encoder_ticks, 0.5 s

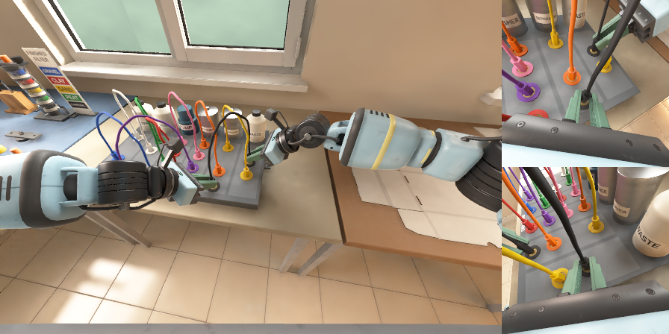R joints 119 31 -96 90 -81 34 -17, 612 -3 63, 26 70 -67, 94 -35 0, 16. L joints 121 55 -101 130 -134 43 48, 509 117 64, 53 -51 -68, -70 -71 -2, 16. Torso joints 302. Base. Head 0 48. Camera 223 0 441, 67 0 -74, 0 -100 0
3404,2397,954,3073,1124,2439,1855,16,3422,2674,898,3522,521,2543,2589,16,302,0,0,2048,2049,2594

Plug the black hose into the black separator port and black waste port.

3375,2390,949,3052,1122,2430,1832,0,3385,2668,891,3504,490,2531,2592,0,301,0,0,2048,2049,2592
